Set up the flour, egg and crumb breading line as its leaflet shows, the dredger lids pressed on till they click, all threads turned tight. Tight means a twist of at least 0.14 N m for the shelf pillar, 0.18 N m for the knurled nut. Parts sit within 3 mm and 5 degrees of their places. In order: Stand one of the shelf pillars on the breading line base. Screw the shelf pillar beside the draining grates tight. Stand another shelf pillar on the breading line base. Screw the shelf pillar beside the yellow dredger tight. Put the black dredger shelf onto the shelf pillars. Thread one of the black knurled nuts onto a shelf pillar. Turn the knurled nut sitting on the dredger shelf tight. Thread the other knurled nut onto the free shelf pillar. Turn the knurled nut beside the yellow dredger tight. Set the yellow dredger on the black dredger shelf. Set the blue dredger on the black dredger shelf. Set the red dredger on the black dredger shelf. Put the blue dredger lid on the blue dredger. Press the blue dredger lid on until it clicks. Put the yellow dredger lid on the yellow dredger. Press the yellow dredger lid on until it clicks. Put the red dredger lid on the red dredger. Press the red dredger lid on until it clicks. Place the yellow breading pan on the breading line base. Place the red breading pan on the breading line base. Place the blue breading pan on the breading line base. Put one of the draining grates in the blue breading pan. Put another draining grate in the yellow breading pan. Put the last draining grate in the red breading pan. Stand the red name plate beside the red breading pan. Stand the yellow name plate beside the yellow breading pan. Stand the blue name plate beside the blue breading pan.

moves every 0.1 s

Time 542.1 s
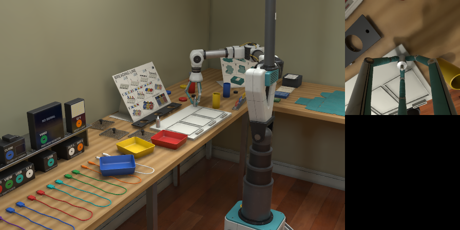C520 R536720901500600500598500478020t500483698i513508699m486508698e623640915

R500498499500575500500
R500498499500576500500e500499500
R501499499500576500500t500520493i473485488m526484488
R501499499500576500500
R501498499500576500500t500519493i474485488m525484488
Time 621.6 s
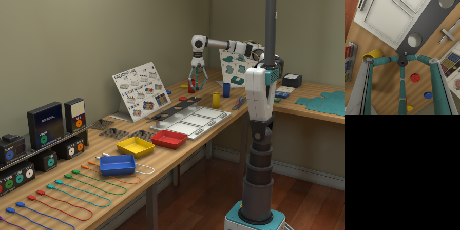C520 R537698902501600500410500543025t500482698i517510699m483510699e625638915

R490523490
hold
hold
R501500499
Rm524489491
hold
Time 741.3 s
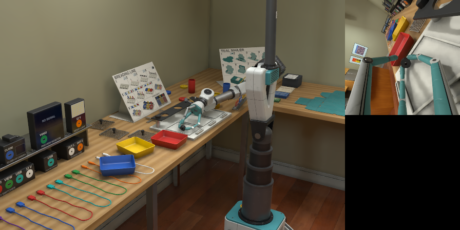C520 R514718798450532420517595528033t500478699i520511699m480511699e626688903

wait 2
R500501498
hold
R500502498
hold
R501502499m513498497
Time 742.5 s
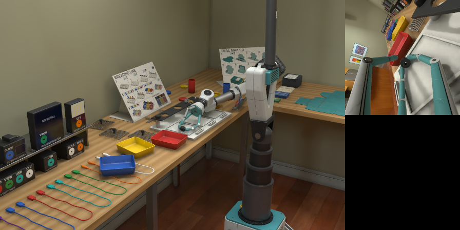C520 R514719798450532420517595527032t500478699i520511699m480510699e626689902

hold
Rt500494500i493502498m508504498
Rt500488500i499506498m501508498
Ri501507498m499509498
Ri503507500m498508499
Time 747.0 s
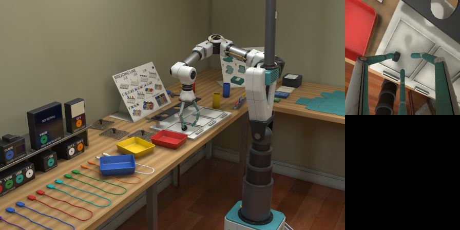C520 R519719806499600500552500585056t500466699i529517699m470518699e563622879

R502499501
hold
hold
hold
hold
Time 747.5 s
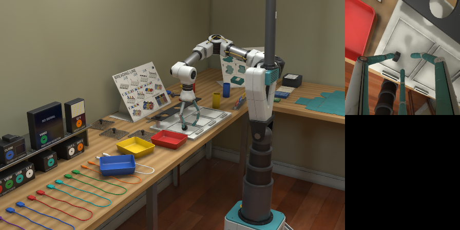C520 R519719807499600500552500585056t500466699i529517699m470518699e563622880

hold
hold
hold
hold
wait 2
R501498500
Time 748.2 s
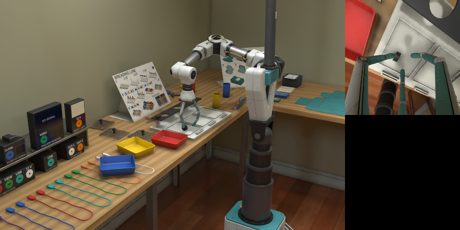C520 R519719807499600500552500585056t500466699i529517699m470518699e563622880

R502496502
R504495504
R505494505
R505495506
R505495506
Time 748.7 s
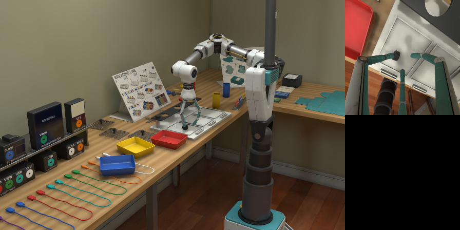C520 R521717809499600500553500585056t500466699i529517699m470518699e565621882

R504497505
R504497504
hold
hold
hold
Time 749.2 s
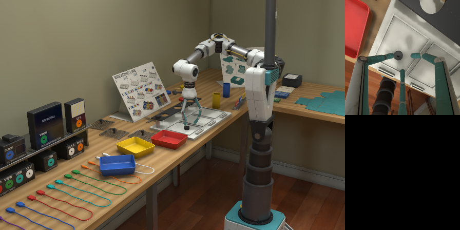C520 R522717811499600500552500585056t500466699i529517699m470518699e567620884

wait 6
R496505493t500504500i496497500m504497500e494501494
R493511488500500499500
R492517487t500499500i500499500m500499500
R495519490t500507499i491495498m510495498
R498514495t500502500i499500500m502499500
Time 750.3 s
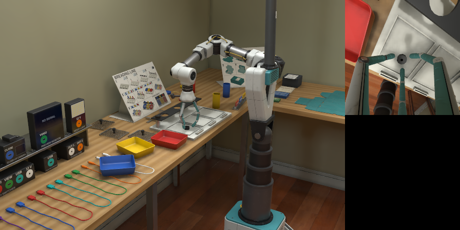C520 R520721808501600500552499585048t500469699i526514699m474515699e563622880

Rt500506499i492496498m508496498
Rt500498501i504502501m496502501
Rt500501501i500500501m501500501
Rt500503501i499499501m502499501
Rt500505500m504498500
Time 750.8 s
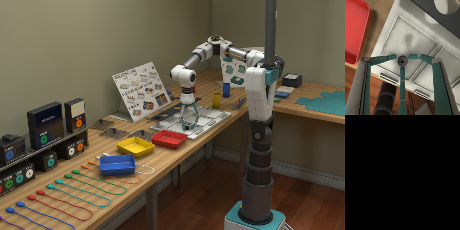C520 R520723807500600500552500585039t500473700i522513699m478513699e563623880

R500499499t500505500i496498500m504497500
Rt500505500i496498500m503498500
Rt500504499i496498499m504497499
Rt500512496i485491495m515491495
Rt500516494i479488492m521488492
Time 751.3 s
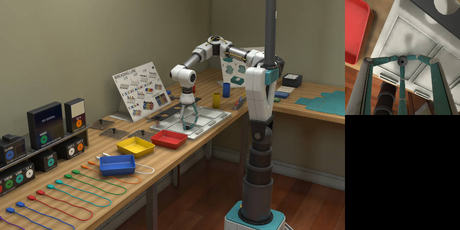C520 R520723807500600500552500585027t500480699i518510699m483510699e563624880

Rm521488492
Ri480488492
Rt500514496i479488492m522488492
Rm522488491
Ri478488491
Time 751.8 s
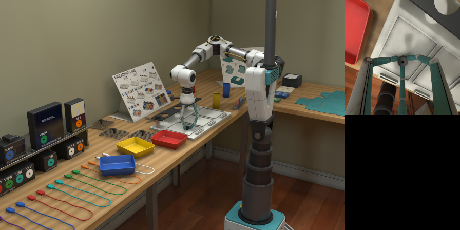C520 R520723807500600500552500585025t500482698i517510699m483510699e563624880

hold
hold
R501486499
R502472502500499500500
R508458511500493500500
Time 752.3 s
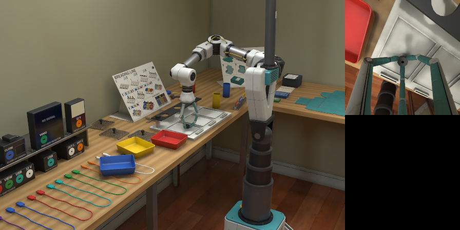C520 R520720808500600500552500585025t500482698i517510699m483509699e564622880

R516455524500486500500
R526464541500477500500
R533477554500471500500e554493545
R537488562500466500500
R537493566501464500500
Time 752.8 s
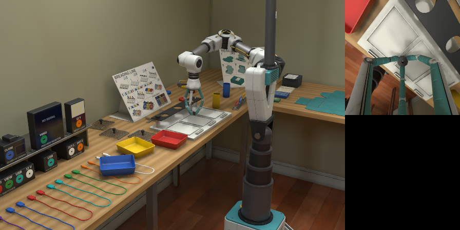C520 R530707825500600500523500597025t500482698i517510699m483509699e581616895

R534495568501463499500
R528495570501463499500
R520495572501463499500e565513529
R513495574501463499500e561510523
R505495575501464500500
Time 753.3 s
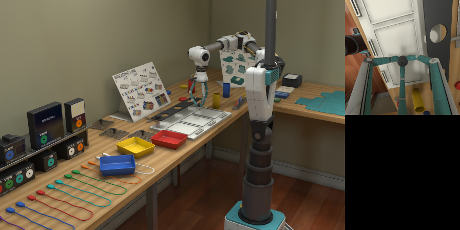C520 R540705855500600500470500595025t500482698i517510699m483509699e609621910

R499494575501465500500
R494495575501466500500t500513496i479489492m522489491
R491495574501466499500
R490495569501469499500
R490495561501472500500e511503502
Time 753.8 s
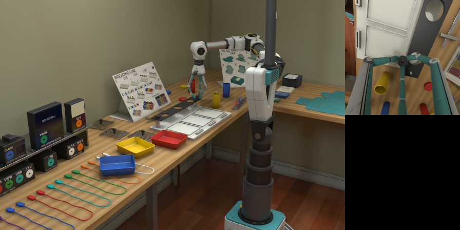C520 R538704884500600500432500573025t500482698i517510699m484510699e622626914

R493496547501478500500t500514496i477489491m523489491
R495497534501484500500
R497497519501491500500
hold
hold
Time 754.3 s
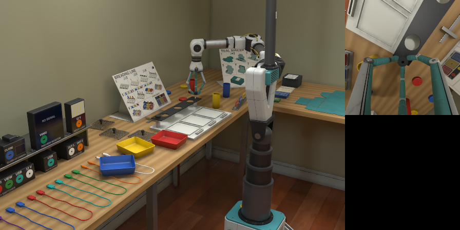C520 R536703901501600500415500553025t500482698i517510699m484510699e623626914

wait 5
Rt500513496i478489491
hold
hold
R500500498
R500502498
R499504497
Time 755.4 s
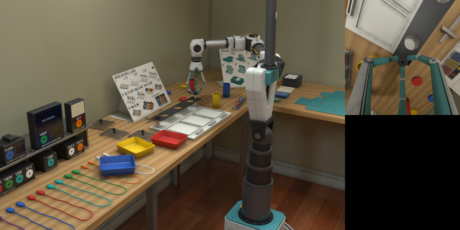C520 R536703901500600500415500553025t500482698i517510699m484510699e623626914

R499505497
R499505497
R500505498i477489491m524489490
R501504499
R501504499
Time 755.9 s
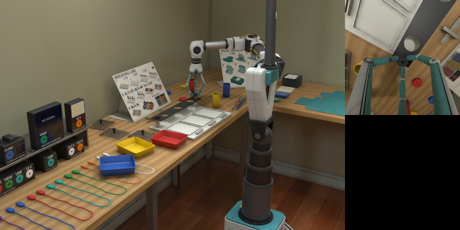C520 R535705901500600500415500553025t500482698i517510699m484510699e623627914

R501505499
R500505498
R500505498
R500498499t500514496i475489490m524488490
R500498499
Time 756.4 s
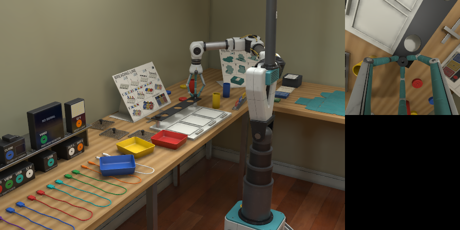C520 R535707901500600501415500553025t500482698i517510698m484510698e623627914

hold
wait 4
R500499499t500515496i475488490m526488490
R499500500
R498500499
R499501498t500514496i476489491m524489491
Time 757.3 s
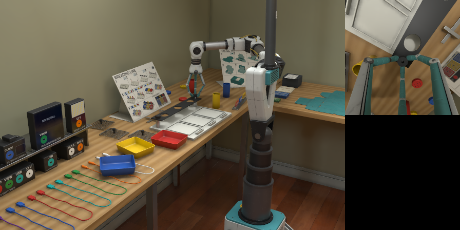C520 R535707901500600500415500553025t500481698i517510698m484509698e623628914

R499500497
R499500496t500513496i477490491m523490491
R500500496
hold
R501500496
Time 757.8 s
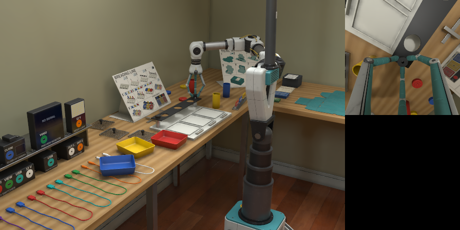C520 R535707901500600501415500553025t500482698i516510698m483510698e622628914

R502499496t500513496i476488490m525489490
hold
R502500497
R502500498
R503500499
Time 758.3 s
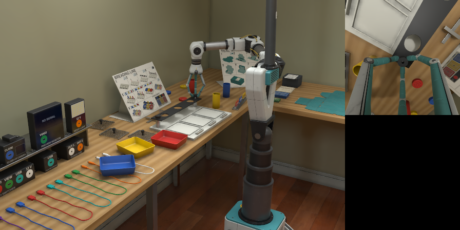C520 R535707901500600501415500553025t500482698i516511698m483510698e623628914

R502499499t500513496i476487490m526489490
R502500500
R501500500
R500500500
R499499499
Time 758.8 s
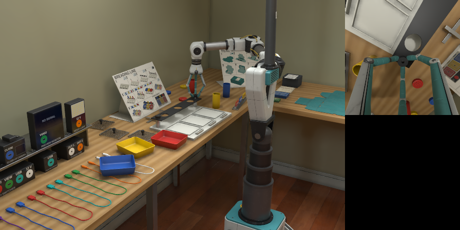C520 R536707901500600500415500553025t500482698i517510698m484510698e623628914

R498499499
R498500499
R498500498
R500500497i474488490m526488490
R501500497
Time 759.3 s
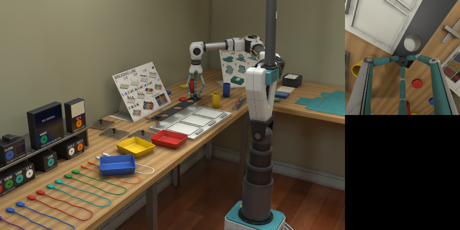C520 R535708901500600500415500553025t500482698i517510698m484510698e623628914

R501500497
hold
hold
R500500498500524500500
R500500498500549501500
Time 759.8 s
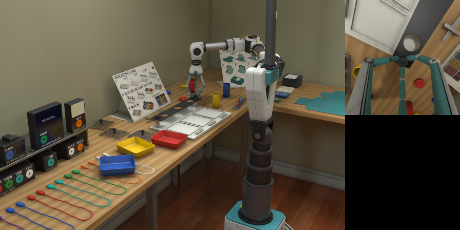C520 R535708901500600500422500563025t500482698i517510698m483510698e623628914

R499500498500569501500i475489490m525488491
R499499497500575501500e500497500
R499499497500576500500
R499499498500577500500
R499499498500577500500t500512497m525488490e501498500
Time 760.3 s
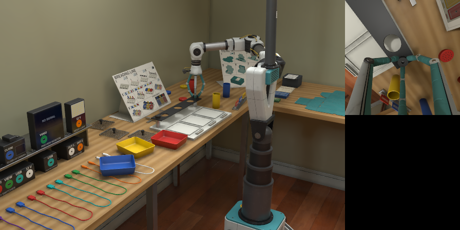C520 R535708901500600500518500598025t500483698i516511698m483510699e623627914

R500499498500577500500
R500499498500577500500t500511497i476489491m524489491
R500499499500577500500
R500499499500577500500t500509498i478490492m522489492
R500499499500577500500i478491492m521489492
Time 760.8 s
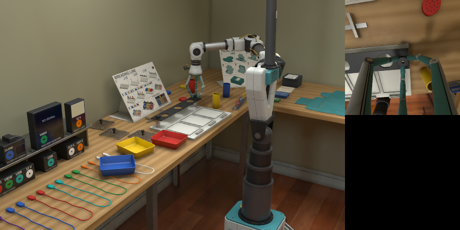C520 R535708901500600500596500527026t500482699i517510699m484511699e622627914

R500499498500577500500t500508498m521490492
R500499498500577500500i479492493m519491493
R501499498500577500500t500507498i480493493m518491493
R501499498500578500500i481494493m517492494
R501499498500578500500t500507498e501487497
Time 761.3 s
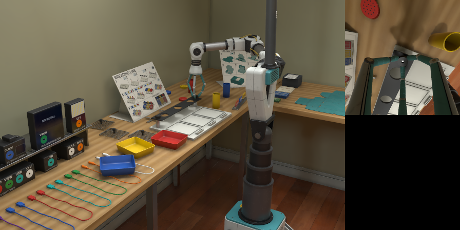C520 R535708901500600500575500434026t500481699i518510699m484510698e623627914

R501499498500577500500m517492494
R501499498500577500500t500509497i479493492m519491493
R501499498500577500500t500510497i478493492e501494499
R501499498500577500500t500511496i477493492m521491492
R500499498500577500500t500512496i476492491m522490491
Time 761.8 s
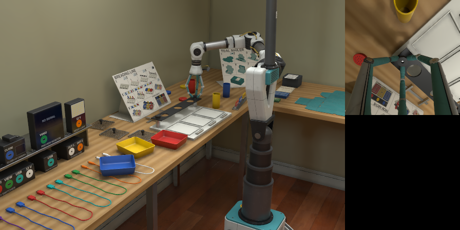C520 R535708901500600500474500404026t500481699i517510698m483510698e623622913

R500499497500577500500t500513496m523489491
R500499497500573500500t500510498i481493494m518492494e500495499
R501499497500553500500t500503499i493498498m506497498
Rt500499500i501500500m500501500
Rt500499500i501501500m499501500
